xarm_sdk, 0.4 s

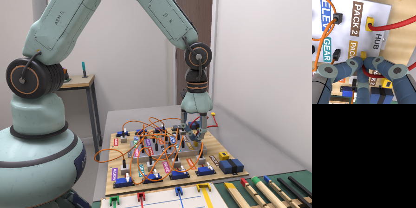R 442 -110 61, 2 -1 -100, 93 -36 2, 2, tips 0 -10 148, 8 4 148, -7 2 147. Base. Camera 227 -670 367, 15 94 -31, 99 -17 -4
arm.set_servo_cartesian([441.5, -109.9, 60.8, 178.9, 0.2, 69.1])
arm.set_gripper_position(9)
arm.move_thumb(0.0, -10.4, 148.3)
arm.move_index(7.8, 4.0, 147.6)
arm.move_middle(-6.8, 2.4, 146.7)
base.move(0.0, 0.0, 0.0)

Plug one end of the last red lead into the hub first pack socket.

arm.set_servo_cartesian([439.9, -108.8, 56.4, 179.6, 0.0, 69.4])
arm.set_gripper_position(4)
arm.move_thumb(0.0, -3.3, 141.3)
arm.move_index(5.8, 3.9, 144.6)
arm.move_middle(-7.7, 7.8, 145.1)
base.move(-0.1, 0.1, 0.0)
